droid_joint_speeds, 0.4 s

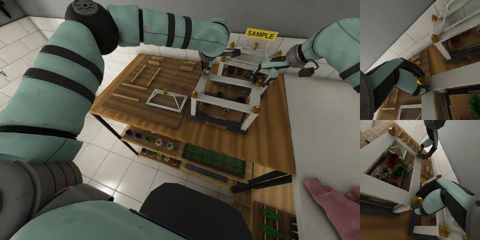R joints 80 45 -48 73 115 -83 -1, 624 -116 149, 0 -1 -100, 44 90 -1, 25, tips 13 21 104, 18 60 105, 3 58 105. L joints 111 42 -97 82 97 -88 121, 634 103 149, 0 -1 -100, -90 -44 0, 24, tips 14 -21 105, 20 -56 105, 6 -59 106. Torso joints 205. Base. Head 20 47. Camera 157 26 493, 50 24 -83, 34 -94 -6

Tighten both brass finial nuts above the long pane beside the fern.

[0.42, -0.63, 0.13, -1.53, 1.04, -1.45, -1.57, 0.80, 0.001, 0.004, 0.000, 0.000, -0.016, 0.000, 0.000, -0.015, 0.000, 0.16, -0.65, -0.36, -0.97, 1.16, -0.94, 1.40, 0.95, -0.003, -0.025, -0.006, -0.001, 0.006, -0.001, -0.002, 0.015, -0.005, 0.000, 0.000, 0.000, 0.000, 0.00, 0.00]
